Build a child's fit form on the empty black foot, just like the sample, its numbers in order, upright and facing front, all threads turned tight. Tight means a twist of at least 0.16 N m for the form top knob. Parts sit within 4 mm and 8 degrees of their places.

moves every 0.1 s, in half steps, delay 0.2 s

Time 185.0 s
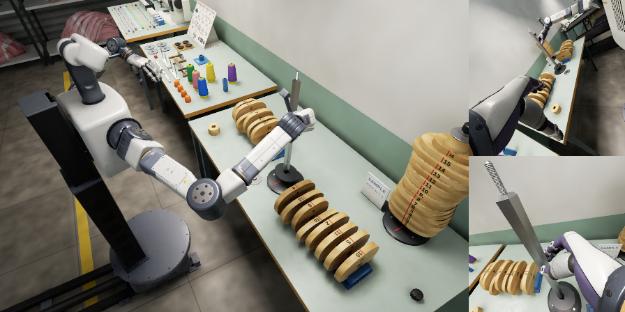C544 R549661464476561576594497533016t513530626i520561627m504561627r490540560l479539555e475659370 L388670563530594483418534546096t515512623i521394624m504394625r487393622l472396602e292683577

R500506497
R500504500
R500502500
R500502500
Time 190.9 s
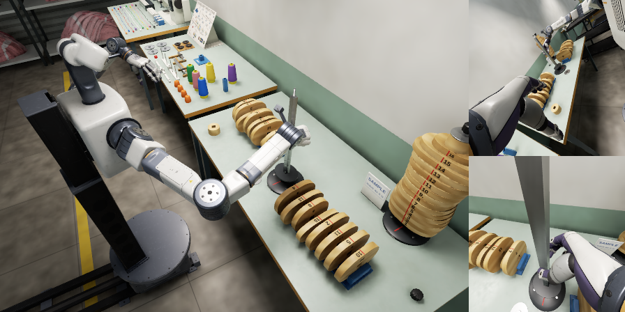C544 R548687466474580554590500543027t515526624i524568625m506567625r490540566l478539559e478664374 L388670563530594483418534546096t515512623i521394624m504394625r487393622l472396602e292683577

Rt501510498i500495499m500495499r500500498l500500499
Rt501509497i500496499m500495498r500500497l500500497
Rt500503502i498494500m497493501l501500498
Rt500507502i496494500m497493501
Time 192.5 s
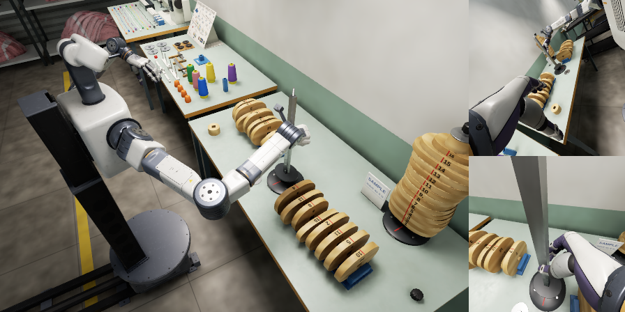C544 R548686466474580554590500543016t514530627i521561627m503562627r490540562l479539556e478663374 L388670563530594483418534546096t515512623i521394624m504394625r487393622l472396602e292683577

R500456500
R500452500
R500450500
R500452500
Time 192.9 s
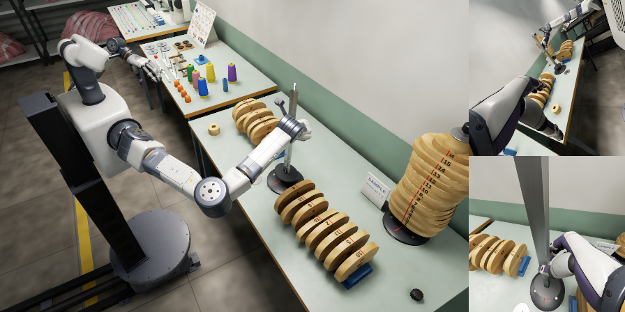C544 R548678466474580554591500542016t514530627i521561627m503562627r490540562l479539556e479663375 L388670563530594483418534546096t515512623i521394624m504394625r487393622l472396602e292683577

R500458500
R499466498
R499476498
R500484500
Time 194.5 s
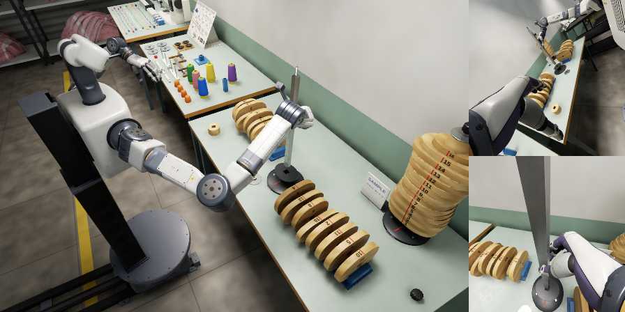C544 R548665465478579557592499538016t514530627i521561627m503562627r490540562l479539556e480661377 L388670563530594483418534546096t515512623i521394624m504394625r487393622l472396602e292683577

R504460475504528495500
R507458465504532495500
R511456457504536495500
R514460451504536495500
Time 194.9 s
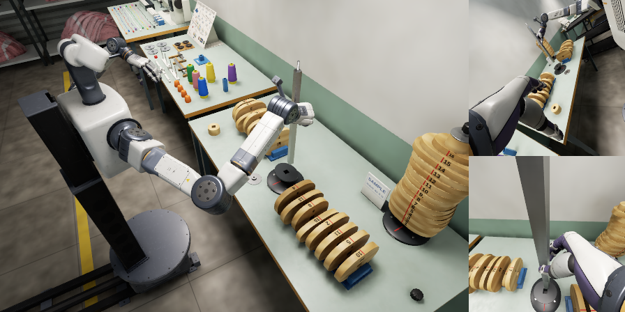C544 R550657460492578562598495519016t514530627i521561627m503562627r490540562l479539556e477658372 L388670563530594483418534546096t515512623i521394624m504394625r487393622l472396602e292683577

R514464448504536495500
R517466441503536493500
R518468436503536493500
R519472430505536494500
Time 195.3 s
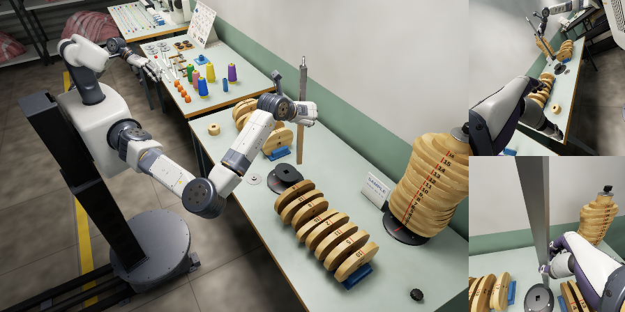C544 R554649449513576563599491492016t514530627i521561627m503562627r490540562l479539556e472655367 L388670563530594483418534546096t515512623i521394624m504394625r487393622l472396602e292683577

R524476427505536494500
R527480421504534492500
R528482416506534491500
R529486410507534490500
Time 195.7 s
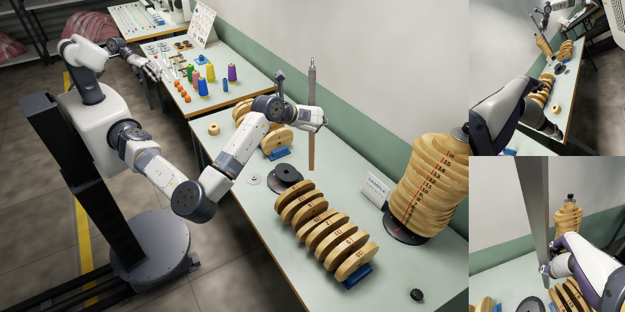C544 R560644433533573560593487465016t514530627i521561627m503562627r490540562l479539556e467651362 L388670563530594483418534546096t515512623i521394624m504394625r487393622l472396602e292683577

R533488405507536490500
R535492404508534487500
R536498403508532487500
R538502402511530487500
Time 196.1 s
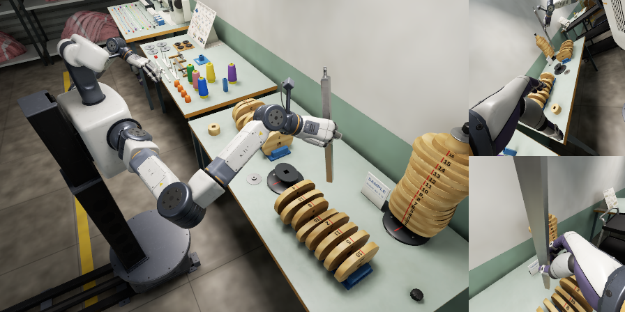C544 R568641413553566553580482442016t514530627i521561627m503562627r490540562l479539556e460647357 L388670563530594483418534546096t515512623i521394624m504394625r487393622l472396602e292683577

R536506403511528487500
R538510402511528487500
R540512405511526487500
R540514405510524486500
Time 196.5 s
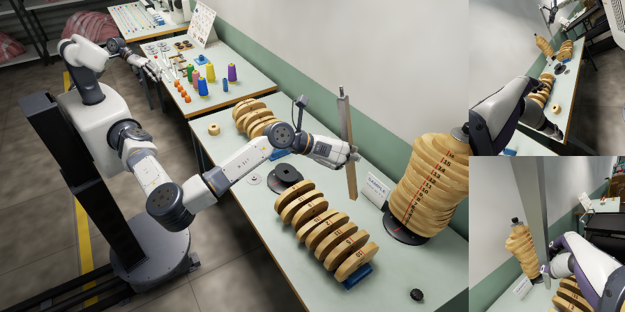C544 R577642391569557545564481425016t513530627i521561627m503562627r490540562l479539556e455645354 L388670563530594483418534546096t515512623i521394624m504394625r487393622l472396602e292683577

R540518405511524485500
R541520407512524486500
R543524408514524485500
R545526409514524485500
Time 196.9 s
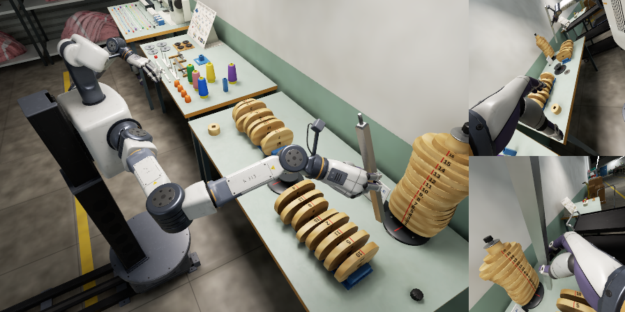C544 R586646370582545536548482414016t513530627i521561627m503562627r490540562l479539556e456646355 L388670563530594483418534546096t515512623i521394624m504394625r487393622l472396602e292683577

R545528411514524485500
R544530417514524485500
R541530424515524487500
R538526433515524487500
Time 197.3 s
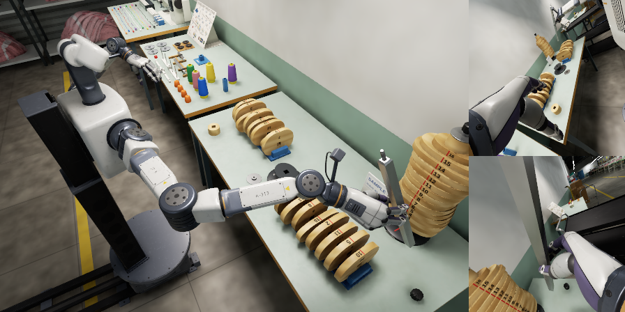C544 R596652350591533525530488406016t513530627i521561627m503562627r490540562l479539556e463651359 L388670563530594483418534546096t515512623i521394624m504394625r487393622l472396602e292683577

R535522446515522487500
R528516460513520488500
R522512472513520491500
R513504488511520492500
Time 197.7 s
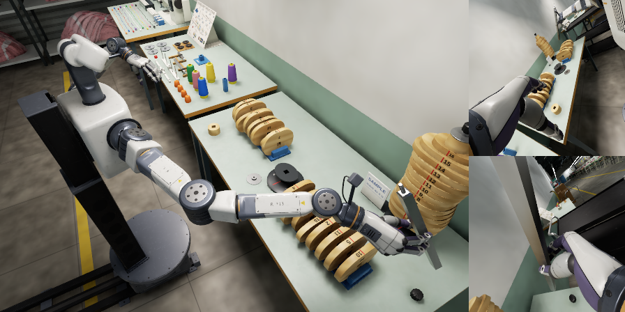C544 R604657337597522513515496401016t513530626i521561627m503562627r490540562l479539556e473657368 L388670563530594483418534546096t515512623i521394624m504394625r487393622l472396602e292683577

R508498501510518493500
R501494509507512495500
R497492510503508498500
hold
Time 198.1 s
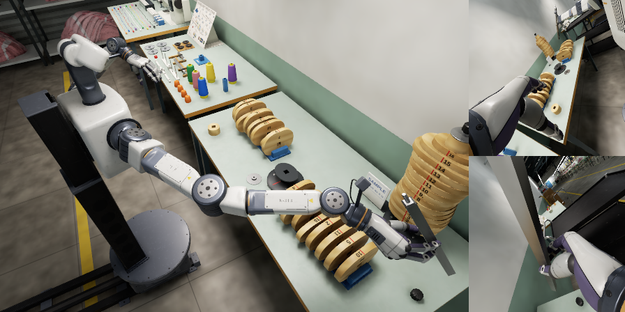C544 R606657336599517503503503400016t513530626i521561627m503562627r490540562l479539556e478659374 L388670563529594483418534546096t515512623i521394624m504394625r487393622l472396602e292683577

hold
hold
hold
hold
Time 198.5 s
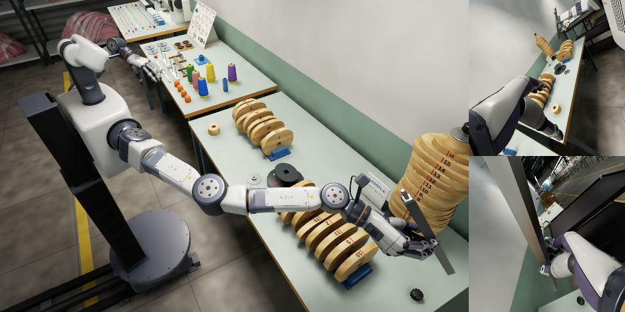C544 R606656336599516501501503400016t513530626i521561627m503562627r490540562l479539556e478659374 L388670563530594483418534546096t515512623i521394624m504394625r487393622l472396602e292683577

hold
hold
hold
hold
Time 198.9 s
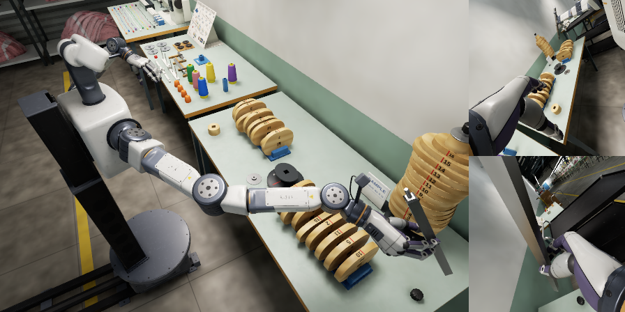C544 R606656336599516501501503400016t513530626i521561627m503562627r490540562l479539556e478659374 L388670563530594483418534546096t515512623i521394624m504394625r487393622l472396602e292683577

R498502501 L498504501
R498510501e499506498 L498514501e499514498
R498524501e500522500 L498526501e499526498
R500536500e500534500 L500538500e500540497
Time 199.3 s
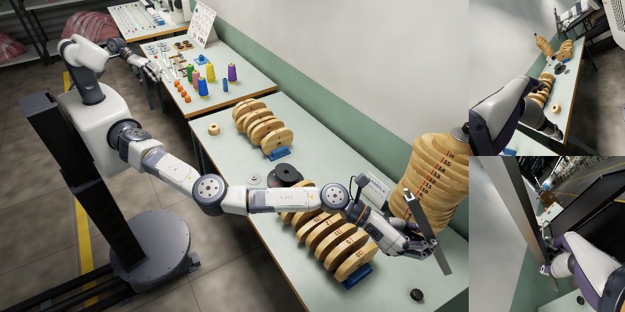C544 R606658336599516501501503400016t513530626i521561627m503562627r490540562l479539556e478659374 L388671563530594483418534546096t515512623i521394624m504394625r487393622l472396602e292685577

R500546500e500536500 L500546500e501548494
R500538500e500534500 L500542500e500540497
R498530501e500532500 L498534501e498532501
R498530501e500536500 L498534501e498534501
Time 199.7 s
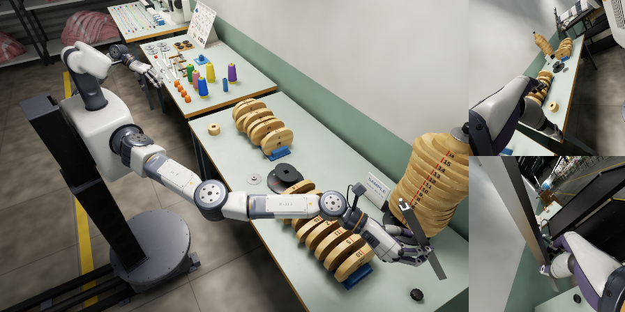C544 R606667336599516501501503400016t512530626i521561627m503562627r490540562l479539556e478667374 L388680563530594483418534546096t515512623i521394624m504394625r487393622l472396602e292694576

R497532500e500536500 L498534501e498536501
R500536500e500536500 L500536500e500538500
R500534500e500536500 L500536500e500536500
R498534501e500536500 L500536500e498536501
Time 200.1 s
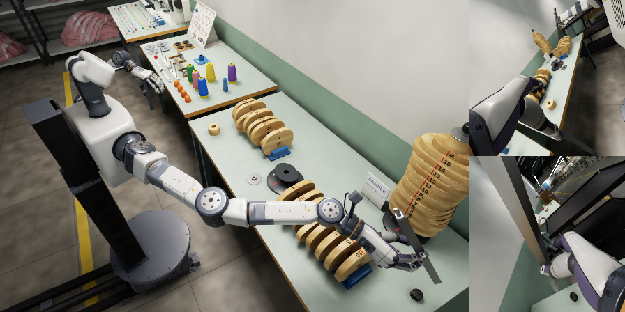C544 R606674336599516501501503400016t512530626i521561627m503562627r490540562l479539556e478675374 L388688563530594483418534546096t515512623i521394624m504394625r487393622l472396602e292701576

R498534501e499536498 L498536501e498536501
R497536500e500540500 L498540501e500540500
R499534498e500538500 L500536500e500538500
R500534500e500536500 L499536498e500536500
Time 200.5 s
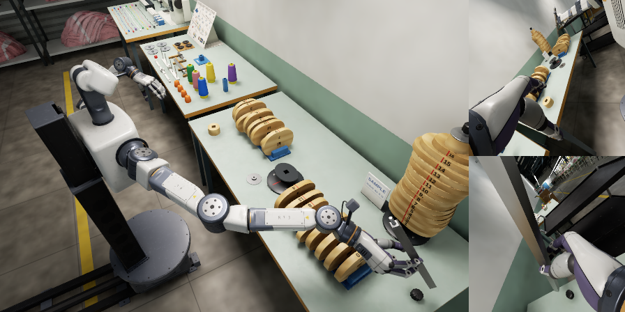C544 R606682336599516501501503400016t512530626i521561627m503562627r490540562l479539556e478683374 L388696563530594483418534546096t515512623i521394624m504394625r487393622l472396602e292709576

R498536501e500536500 L498536501e497538500
R498532501e500538500 L498534501e498534501
R500520500e501534502 L500524500e499524506
R500508500 Le496510505
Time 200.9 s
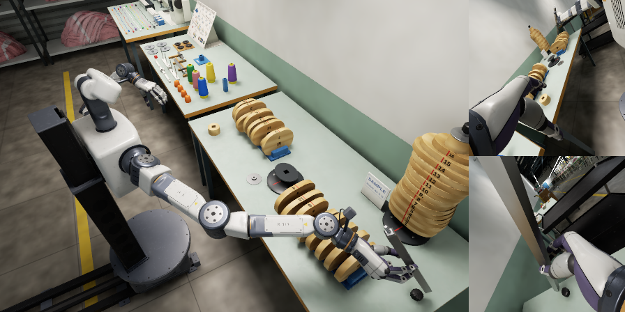C544 R606690336599516501501503400016t512530626i521561627m503562627r490540562l479539556e478691374 L388704563530594483418534546096t515512623i521394624m504394625r487393622l472396602e292717577

hold
hold
hold
hold
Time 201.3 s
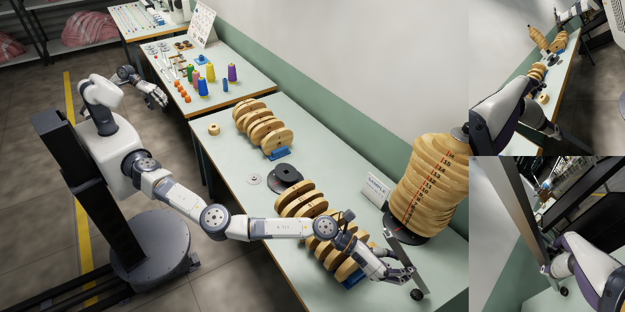C544 R606691336599516501501503400016t512530626i521561627m503562627r490540562l479539556e478693374 L388705563530594483418534546096t515512623i521394624m504394625r487393622l472396602e291718577

R503502500
R507506503502502499500
R510508503
R511508502500502497500
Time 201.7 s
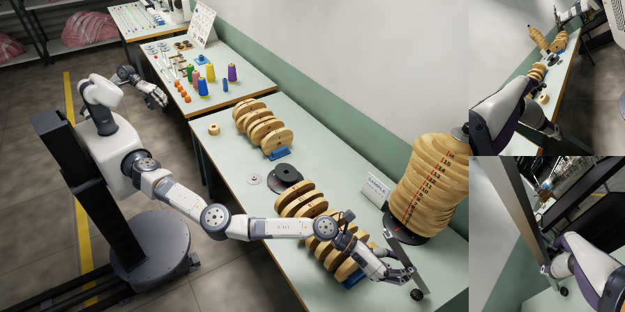C544 R607692336599516501500504400016t512530626i521561627m503562627r490540562l479539556e479694375 L388705563530594483418534546096t515512623i521394624m504394625r487393622l472396602e291718577

R512510499500502497500
R510512500
R508512501502502499500
R507512503
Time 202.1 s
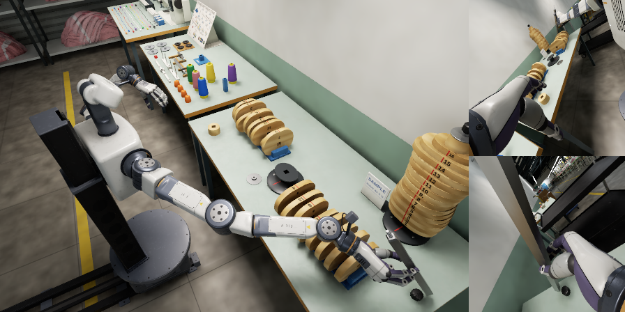C544 R609694336599515500499504400016t512530626i521561627m503562627r490540562l479539556e483695381 L388705563530594483418534546096t515512623i521394624m504394625r487393622l472396602e291718577

R504514502500502500500
R503514500
R503512500
R500508500
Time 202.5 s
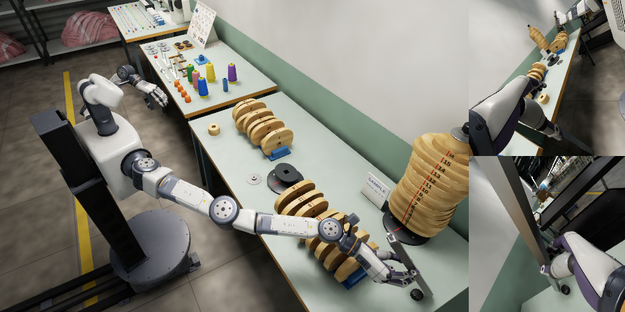C544 R611698337599515499498505400016t512530626i521561627m503562627r490540562l479539556e485695385 L388705563530594483418534546096t515512623i521394624m504394625r487393622l472396602e291718577

hold
hold
hold
hold
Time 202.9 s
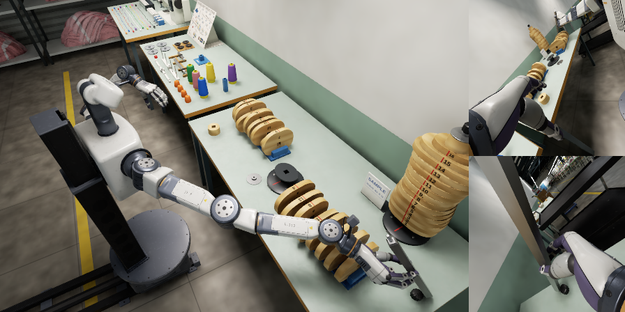C544 R611699336599515499498505400016t512530626i521561627m503562627r490540562l479539556e485696385 L388705563530594483418534546096t515512623i521394624m504394625r487393622l472396602e291718577

hold
hold
hold
hold
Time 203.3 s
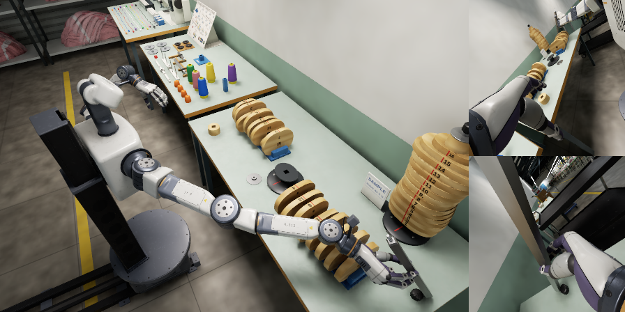C544 R611699336599515499498505400016t512530626i521561627m503562627r490540562l479539556e485696385 L388705563530594483418534546096t515512623i521394624m504394625r487393622l472396602e291718577

hold
R498498501
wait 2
R494498499
R489498498
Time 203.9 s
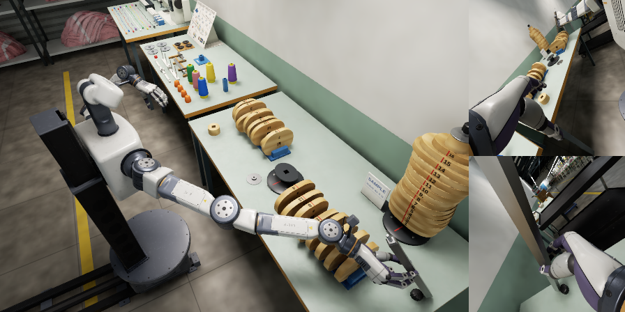C544 R611699337599515499498505400016t512530626i521561627m503562627r490540562l479539556e485696385 L388705563530594483418534546096t515512623i521394624m504394625r487393622l472396602e291718577

R483496497
R482496498
R480498500
R478498501
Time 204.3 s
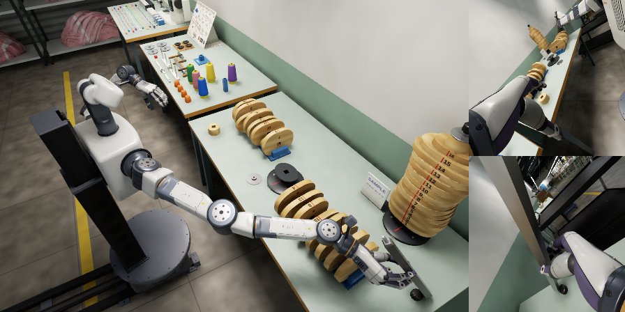C544 R608699336599515499498505400016t512530626i521561627m503562627r490540562l479539556e481696378 L388705563530594483418534546096t515512623i521394624m504394625r487393622l472396602e291718577

R480498500
R480498500
R478498501
R477498499
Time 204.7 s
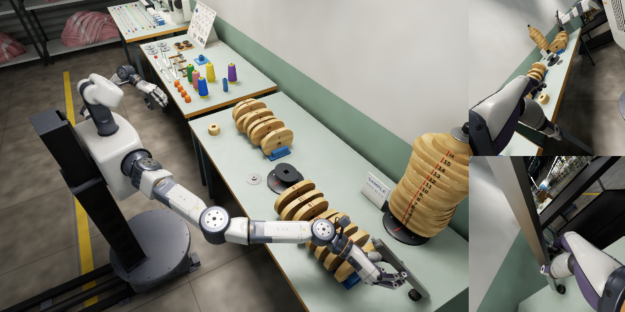C544 R604699336599515499498505400016t512530626i521561627m503562627r490540562l479539556e476694371 L388705563530594483418534546096t515512623i521394624m504394625r487393622l472396602e291718577

R482498498
R484498499
R487498499
R490498500
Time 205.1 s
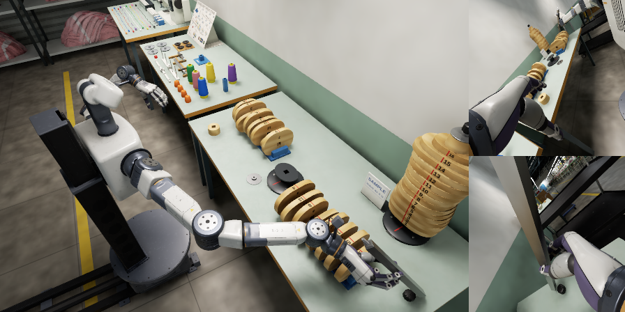C544 R600699336599515499498505400016t512530626i521561627m503562627r490540562l479539556e471691366 L388705563530594483418534546096t515512623i521394624m504394625r487393622l472396602e291718577

hold
hold
R498498501
R498498501
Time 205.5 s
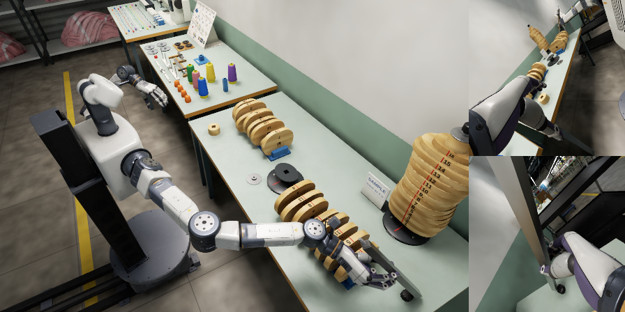C544 R598699336599515499498505400016t512530626i521561627m503562627r490540562l479539556e470690365 L388705563530594483418534546096t515512623i521394624m504394625r487393622l472396602e291718577

hold
hold
hold
R499500498500498500500
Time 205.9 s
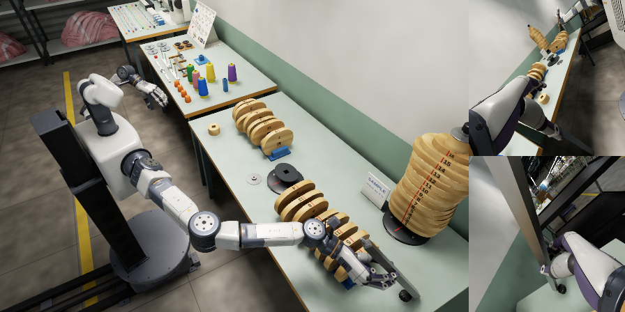C544 R598699336599515499498505400016t512530626i521561627m503562627r490540562l479539556e470690365 L388705563530594483418534546096t515512623i521394624m504394625r487393622l472396602e291718577

R495502496500496500500
R490502493499494498500e488494487
R486504490499494498500e481506484 Le501500502
R480506490500492500500e475512479 Le503500500
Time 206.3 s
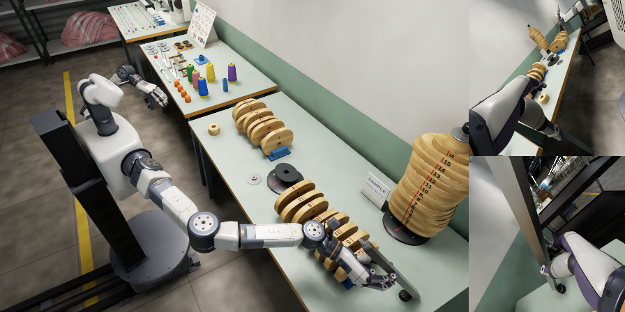C544 R597700335599515501501504400016t512530626i521561627m503562627r490540562l479539556e468690363 L388705563530594483418534546096t515512623i521394624m504394625r487393622l472396602e291718577

R474506487502490499500e466510473
R466510483501488502500e458510466
R467508484501488502500e459510470
R470500489500492500500e465506478
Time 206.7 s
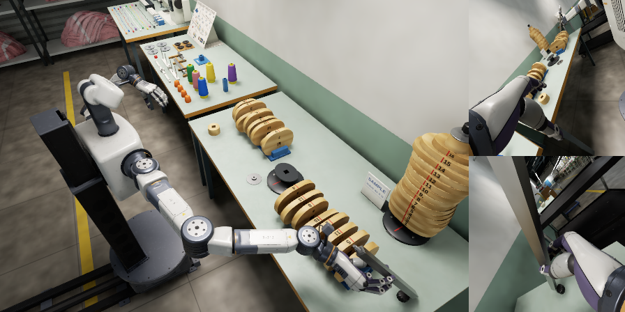C544 R593701333599514507507504400016t512530626i521561627m503562627r490540562l479539556e462691358 L388705563530594483418534546096t515512623i521394624m504394625r487393622l472396602e292718577

R471496494
R467496494
R464496494e466516480
R464496494e462522481
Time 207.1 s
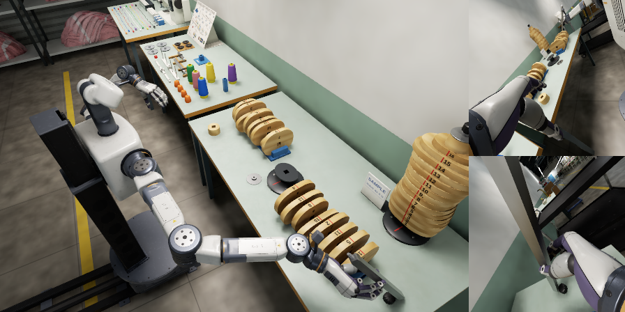C544 R586701331598515511510504401016t512530626i521561627m503562627r490540562l479539556e455692353 L388705563530594483418534546096t515512623i521394624m504394625r487393622l472396602e292718577

R465498496e466524483
R467498494e465526486
R467498494e466528487
R465498496e467530489
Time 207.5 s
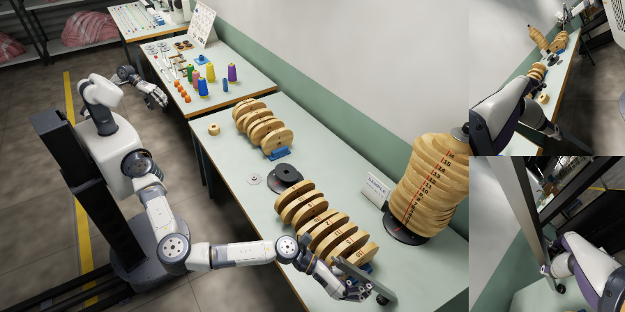C544 R578701330598515511510505401016t512530626i521561627m503562627r490540562l479539556e447697349 L388705563530594483418534546096t515512623i521394624m504394625r487393622l472396602e292718577

R464498494e466530490
R465498496e465534493
R467500494e468526493
R470498496e473514493
